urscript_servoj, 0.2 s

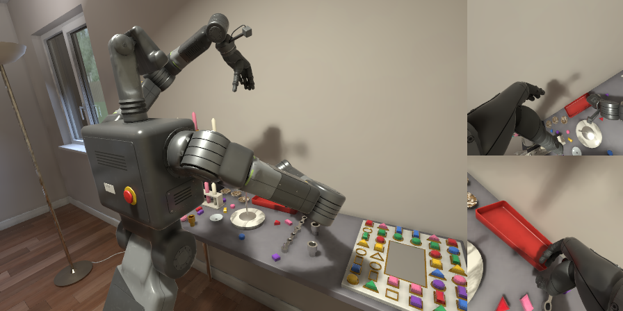R joints 48 39 -64 93 33 -61 47, 537 -180 73, 0 0 -100, 99 13 0, 25, tips 15 27 124, 24 66 126, 6 67 125, -10 41 66, -21 40 59. L joints 128 4 -77 75 88 -103 72, 420 -66 591, 0 0 -100, -100 0 0, 96, tips 15 12 123, 21 -106 124, 4 -106 125, -13 -107 122, -28 -104 102. Torso joints 376. Base. Camera -361 -580 608, 76 58 -29, 58 -81 -9
servoj([0.8439, 0.6841, -1.1200, 1.6238, 0.5695, -1.0626, 0.8167]) # right
rq_move(190) # right
set_thumb([0.015, 0.027, 0.124]) # right
set_index([0.024, 0.066, 0.126]) # right
set_middle([0.006, 0.067, 0.125]) # right
set_ring([-0.010, 0.041, 0.066]) # right
set_little([-0.021, 0.040, 0.059]) # right
servoj([2.2404, 0.0625, -1.3368, 1.3127, 1.5306, -1.8045, 1.2489]) # left
rq_move(0) # left
set_thumb([0.015, 0.012, 0.123]) # left
set_index([0.021, -0.106, 0.124]) # left
set_middle([0.004, -0.106, 0.125]) # left
set_ring([-0.013, -0.107, 0.122]) # left
set_little([-0.028, -0.104, 0.102]) # left
set_torso([0.376])
set_base([0.000, 0.000, 0.0000])

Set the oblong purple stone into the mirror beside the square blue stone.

servoj([0.9482, 0.7162, -1.2753, 1.6218, 0.6090, -1.0084, 0.9042]) # right
set_middle([0.006, 0.067, 0.126]) # right
set_little([-0.022, 0.040, 0.058]) # right
servoj([2.2393, 0.0624, -1.3372, 1.3140, 1.5302, -1.8038, 1.2501]) # left
set_base([0.000, 0.000, 0.0004])
